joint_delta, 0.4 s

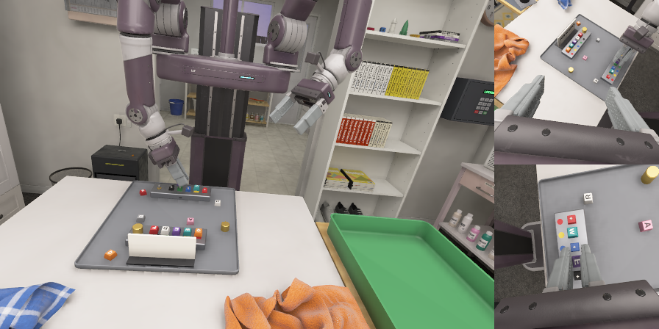R joints 4 44 66 78 99 29 -17, 298 -95 64, -2 49 -87, 100 4 0, 17. L joints 25 27 25 126 88 43 3, 367 167 286, 30 -61 -73, -90 -43 -1, 94. Torso joints 903. Base. Camera 1004 2 433, -91 11 -39, 7 99 13

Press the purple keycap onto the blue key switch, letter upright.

R500491521494534505490483 B500500500
